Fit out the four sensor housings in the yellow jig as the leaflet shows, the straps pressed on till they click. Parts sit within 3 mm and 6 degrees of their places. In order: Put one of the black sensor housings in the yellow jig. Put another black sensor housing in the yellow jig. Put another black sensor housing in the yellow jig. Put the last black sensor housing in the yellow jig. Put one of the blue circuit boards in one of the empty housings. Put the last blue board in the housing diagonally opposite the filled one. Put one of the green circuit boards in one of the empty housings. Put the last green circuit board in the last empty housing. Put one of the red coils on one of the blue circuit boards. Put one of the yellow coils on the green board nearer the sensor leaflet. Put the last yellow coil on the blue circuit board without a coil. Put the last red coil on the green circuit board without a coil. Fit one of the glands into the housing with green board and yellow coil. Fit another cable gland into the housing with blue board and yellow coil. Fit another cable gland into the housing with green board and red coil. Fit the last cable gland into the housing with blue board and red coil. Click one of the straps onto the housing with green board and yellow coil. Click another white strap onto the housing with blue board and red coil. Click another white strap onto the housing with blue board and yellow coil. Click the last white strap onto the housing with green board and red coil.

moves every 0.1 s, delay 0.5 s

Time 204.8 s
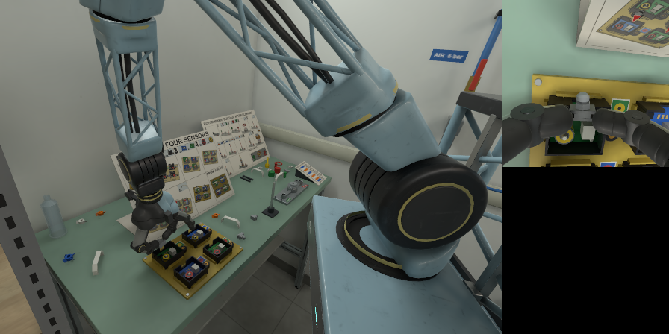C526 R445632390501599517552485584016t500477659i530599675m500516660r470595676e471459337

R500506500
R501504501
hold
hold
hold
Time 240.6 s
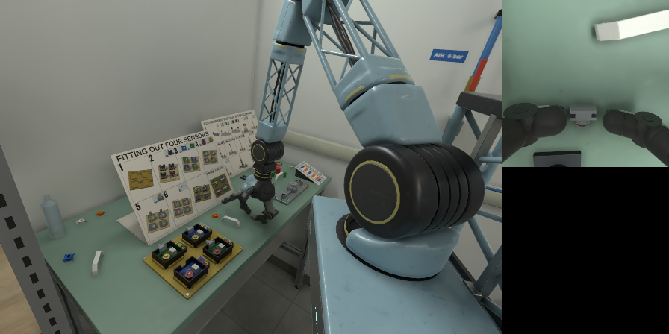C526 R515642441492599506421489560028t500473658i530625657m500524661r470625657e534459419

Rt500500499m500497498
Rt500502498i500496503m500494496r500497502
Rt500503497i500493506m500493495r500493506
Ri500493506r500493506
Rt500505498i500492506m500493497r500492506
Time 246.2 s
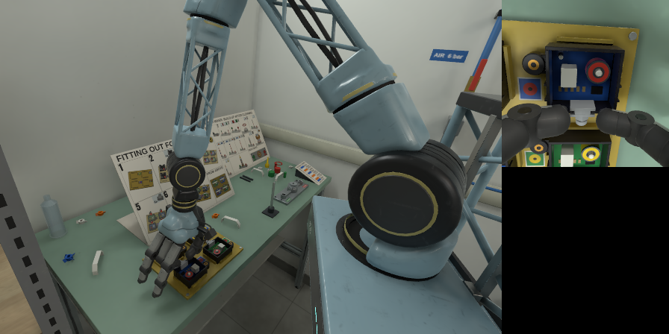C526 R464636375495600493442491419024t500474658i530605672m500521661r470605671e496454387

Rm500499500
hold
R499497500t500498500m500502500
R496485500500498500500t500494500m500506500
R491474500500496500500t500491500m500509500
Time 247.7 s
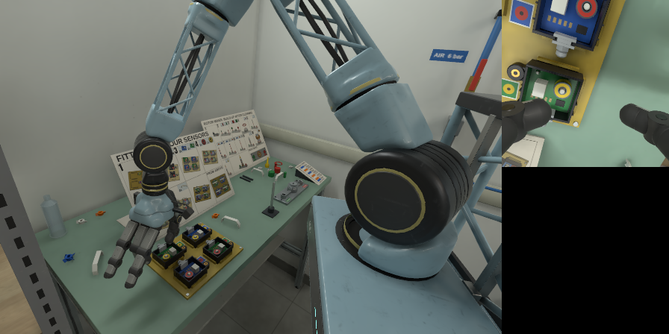C526 R446625376498600494467494406066t500455671i530625657m500544674r470624657e503456397

R457501500501481501500t500499500
R459504500501482501500
R469512499501487501500
R481519499501492501500
R492515500501496501500
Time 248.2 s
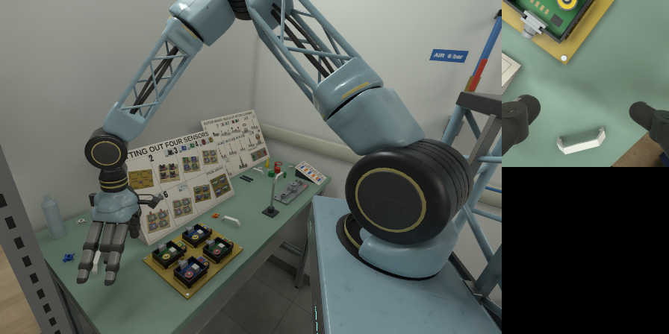C526 R423625377500600496501496400086t500444676i530625657m500554678r470624657e495469404

R498506501
hold
hold
R500508499
R500516498
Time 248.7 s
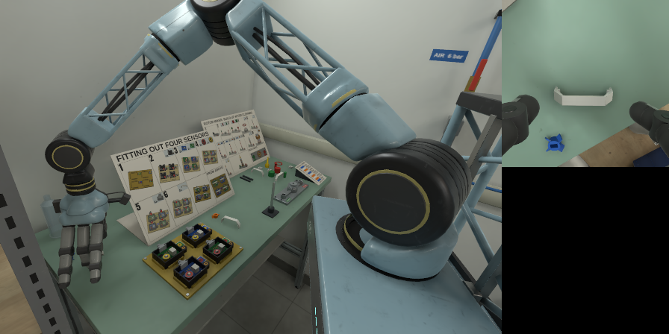C526 R405630377501600498529498404088t500443676i530625657m500554678r470624657e485482406

R500520498
R500518500
R500510500
R500503500
hold
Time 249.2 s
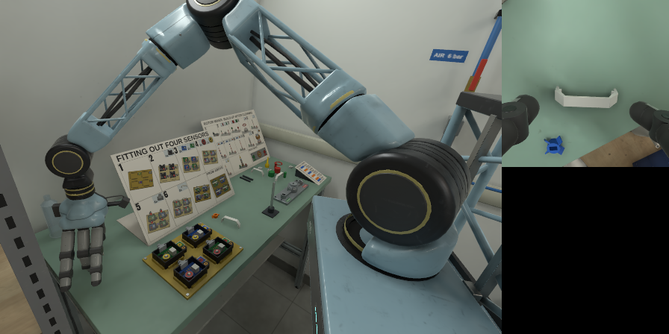C526 R405632377500600499530498405088t500443676i530625657m500554678r470624657e483484406

hold
hold
hold
hold
R501500500
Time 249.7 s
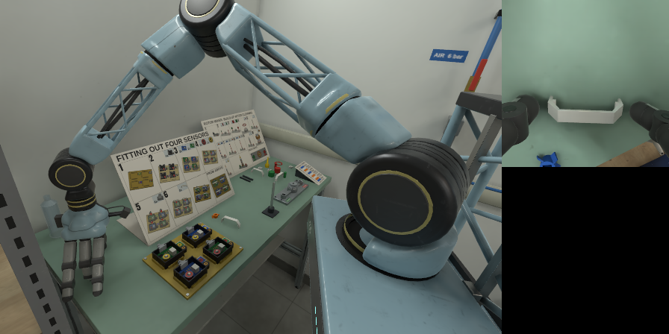C526 R404640377500600499530498405088t500443676i530625657m500554678r470624657e480488405

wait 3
Rt500503500m500496500
Rt500505500m500495500
Rm500495500
Rt500505500m500495500
Rt500505500m500495498
Rt500505499m500495496
Rt500505496m500495493
Rm500495493
Rt500502501i500499501m500496502r500499500
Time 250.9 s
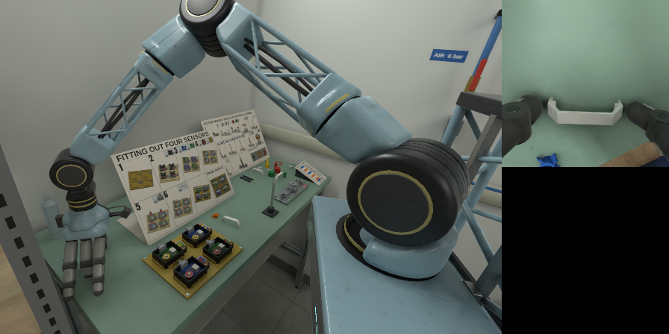C526 R405640377500600498530498405079t500447676i530625657m500549678r470624657e480488405

Rt500505502i500494505m500493503r500496503
Rt500508501i500493506m500489502r500493506
Rt500508500i500492506m500489499r500492506
Ri500492506m500488497r500492506
Ri500492506r500492506
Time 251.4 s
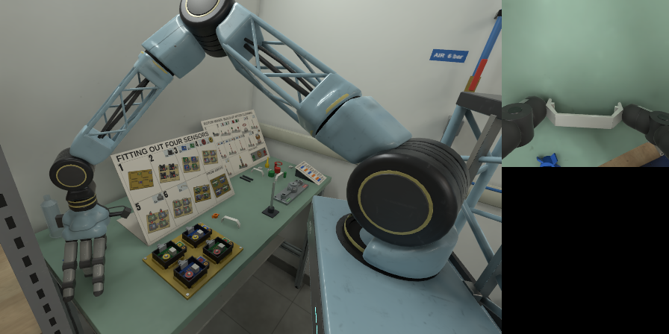C526 R405640377500600498530498405069t500451673i530625657m500544671r470624657e480488406

Rt500508499i500492505r500492505
Ri500492505m500489498r500492505
Ri500492505r500492505
Ri500492505r500492505
Ri500492505r500492504
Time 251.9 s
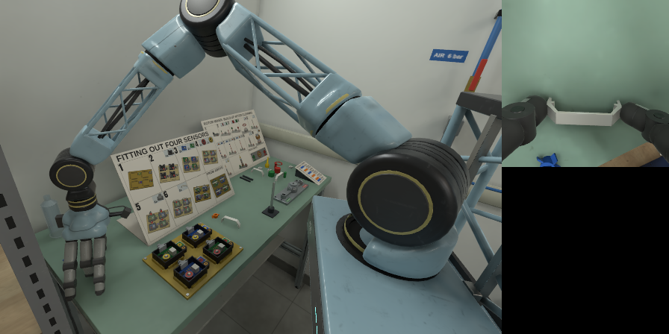C526 R405640377500600499530498405068t500452675i530614665m500543675r470614665e480488405

Ri500493503r500493504
Ri500496502r500494503
hold
Ri500498501
hold
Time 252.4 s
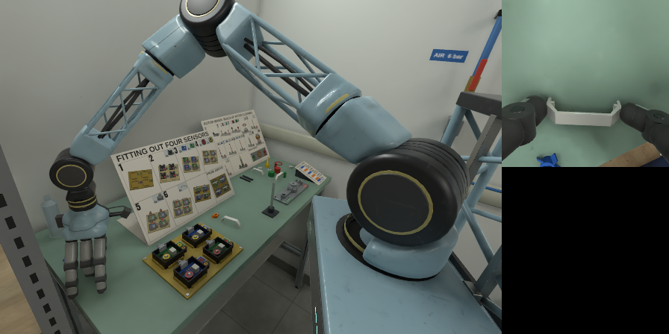C526 R405640377500600498530498405068t500452675i530602673m500543675r470602673e480488405

R501493500500501500500e504497502
R503481500500502500500e509489502
R511472503501507498500
R525468506501516496500
R537475509501522494500
R541487511501525493500
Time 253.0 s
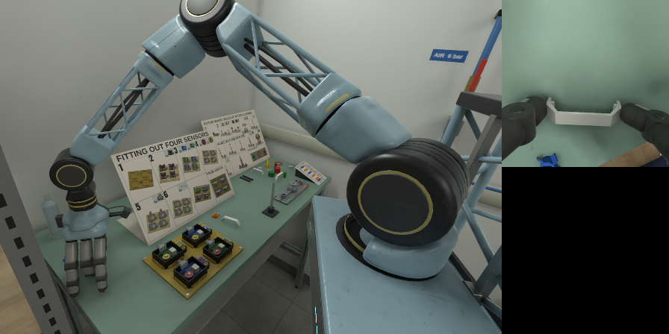C526 R405640377500600498530498405068t500452675i530596676m500543675r470595676e480488405

R543497512500527492500
R547500513499530491500e519488508
R553500515498532491500
R555500516497532491500
R545504513497527493500
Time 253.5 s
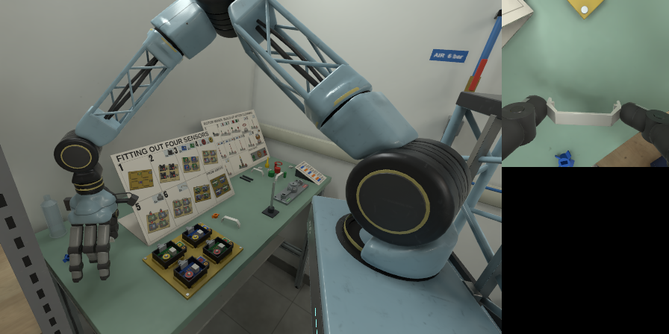C526 R414627379504600499509499400068t500452675i530595676m500543675r470595676e488475404

R530510509497519495500
R516512505498510497500
hold
hold
hold
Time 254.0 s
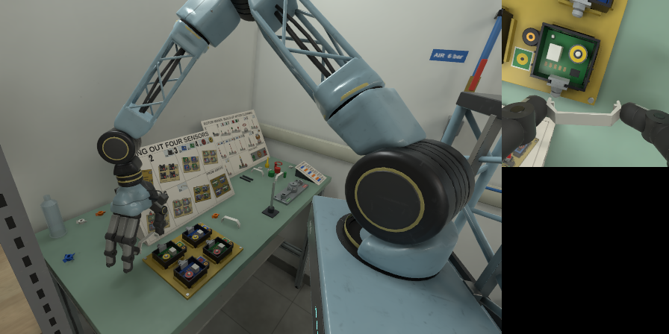C526 R440626385516598491456499410068t500452675i530595676m500543675r470595676e499467407

hold
R499503500500500499500
R498505499501500498500
R498505499
R499504500
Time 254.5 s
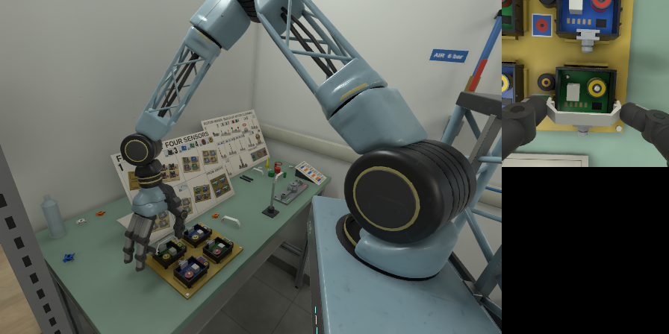C526 R449630387518597485440498420068t500452675i530595676m500543675r470595676e502468410

R499502502
R498501503
R498501501501500502500
R500501500503500504500
R503502498506500508500
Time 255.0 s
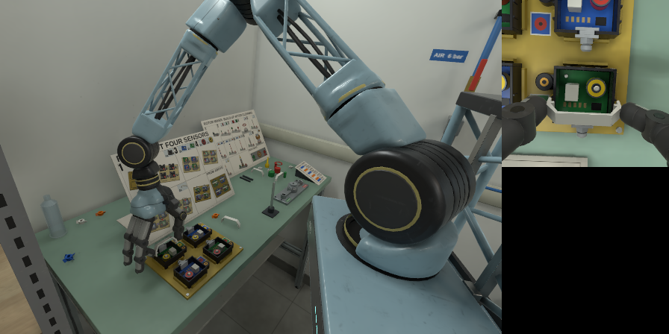C526 R448631387520597485441500420068t500452675i530595676m500543675r470595676e500470410

R504502497508500512500
R504502497509500512500
R503501498507500510500
R502501498504500506500
hold
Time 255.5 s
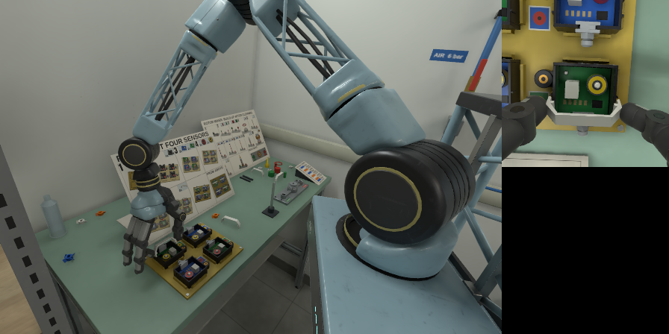C526 R448632388517598487441500420068t500452675i530595676m500543675r470595676e500469409

hold
hold
R500504501
R500507501
hold
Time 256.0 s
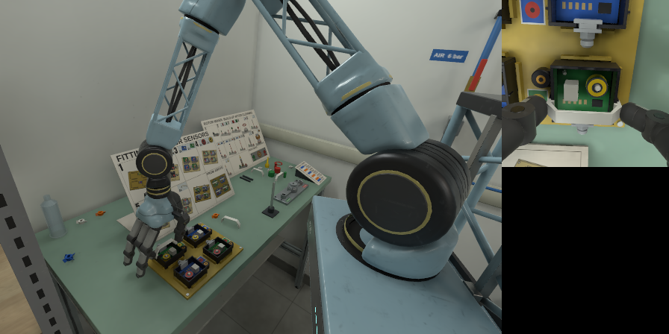C526 R449633387500600499440500420067t500452675i530595676m500543675r470595676e497459395

R500505500
hold
hold
R500506500t500512499i500502499m500484498r500502499
R500509500t500523496i500505497m500468492r500506497
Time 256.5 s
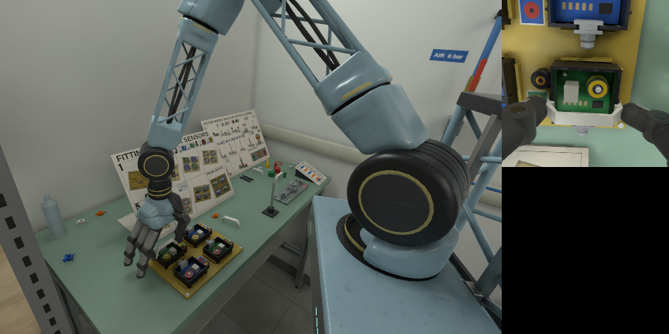C526 R449634387500600500440500420068t500452675i530595676m500543674r470595676e496459394

R500510500t500536490m500452482r500505497
R500510500t500537489i500501499m500450480r500501499
Rt500537488i500498501r500497501
R500508500t500537489i500496502m500451479r500496502
hold
hold
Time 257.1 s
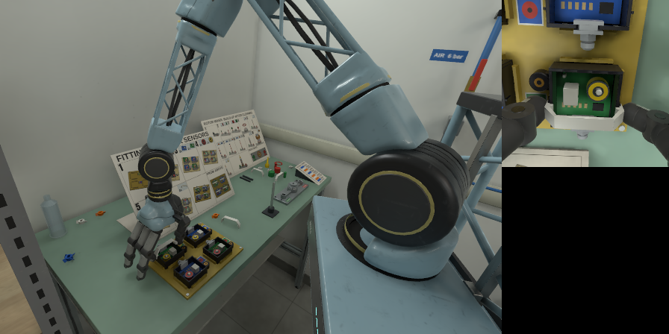C526 R449635387500600500440500420067t500453675i530597675m500543674r470597675e494460394

hold
R500503500
R500500500
R500498500
R500495500
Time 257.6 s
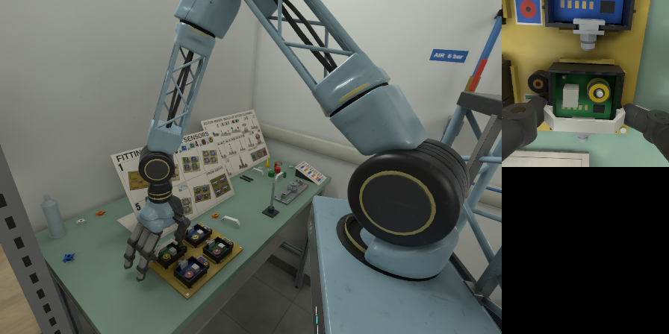C526 R449636387500600500440500420065t500454674i530596675m500542673r470596675e494461393

R500495500
hold
hold
hold
hold
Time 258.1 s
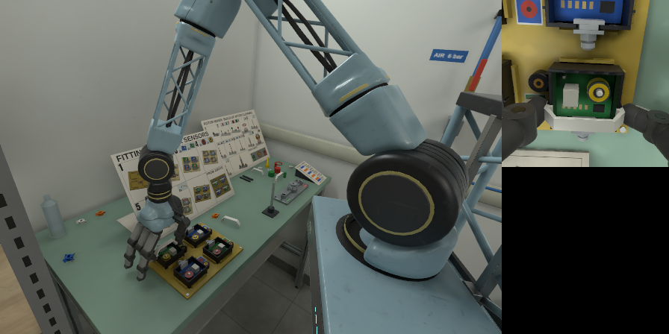C526 R449636387500600500440500420065t500454674i530596676m500542673r470595676e494460394

hold
hold
hold
hold
hold
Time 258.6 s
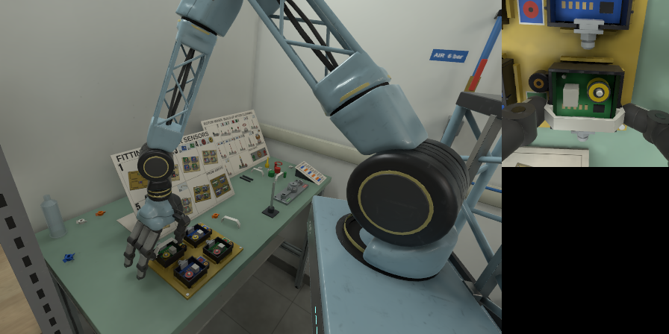C526 R449635387500600500440500420065t500454674i530596676m500542673r470595676e495460394

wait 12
R500503500t500534491i500498501m500453482r500499501
R500505500t500529494i500497501m500460487r500497501
R500504500t500523496m500468491
Rt500517497i500498501m500476494
Rt500515498m500479495
Rt500513498i500501500m500482496r500501500
Rt500511499m500484497
Rt500508499m500488498
Rt500503500i500499500m500496500r500499500
